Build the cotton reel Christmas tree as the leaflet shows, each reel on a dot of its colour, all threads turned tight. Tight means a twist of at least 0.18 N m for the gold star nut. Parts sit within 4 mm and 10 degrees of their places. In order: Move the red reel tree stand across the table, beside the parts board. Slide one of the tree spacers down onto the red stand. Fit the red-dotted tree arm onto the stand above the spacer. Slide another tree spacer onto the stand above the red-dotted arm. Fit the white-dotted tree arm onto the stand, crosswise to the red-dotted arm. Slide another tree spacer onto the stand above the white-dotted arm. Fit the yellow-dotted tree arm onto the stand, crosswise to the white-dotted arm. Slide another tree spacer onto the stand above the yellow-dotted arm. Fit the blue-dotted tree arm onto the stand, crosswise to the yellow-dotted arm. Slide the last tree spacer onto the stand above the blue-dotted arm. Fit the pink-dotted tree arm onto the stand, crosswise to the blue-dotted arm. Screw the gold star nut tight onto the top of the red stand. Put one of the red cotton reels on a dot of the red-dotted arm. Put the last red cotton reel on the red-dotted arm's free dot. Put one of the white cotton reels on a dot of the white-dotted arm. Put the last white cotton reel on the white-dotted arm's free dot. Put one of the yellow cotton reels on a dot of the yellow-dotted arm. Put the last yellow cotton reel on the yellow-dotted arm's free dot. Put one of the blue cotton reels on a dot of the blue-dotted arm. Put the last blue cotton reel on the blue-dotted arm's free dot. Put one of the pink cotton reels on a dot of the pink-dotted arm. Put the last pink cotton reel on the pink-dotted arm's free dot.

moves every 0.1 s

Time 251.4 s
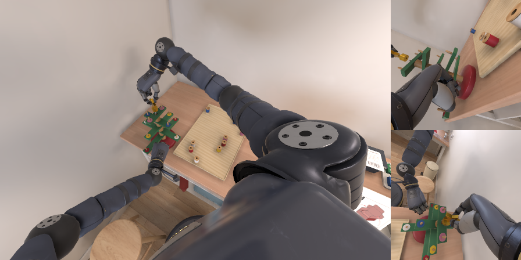C553 R448615376500600500417500445000t515537624i516557625m507545563r490543556l478542551e528587348 L451679350468579553465542416000t521456581i518452625m506457574r490460566l478461560e417604252 E460554

hold
hold
R500504500499500501500
R500508499
R499508499499500501500
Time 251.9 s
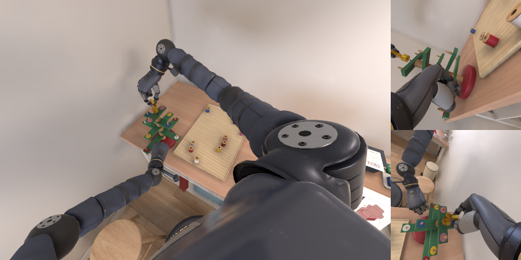C553 R448617375499600499417498445000t515537624i516557625m507545563r490543556l478542551e528588347 L451679350468579553465542416000t521456581i518452625m506457574r490460566l478461560e417604252 E460554

R499507500
R500508500
R500507499
R500504499500504500500
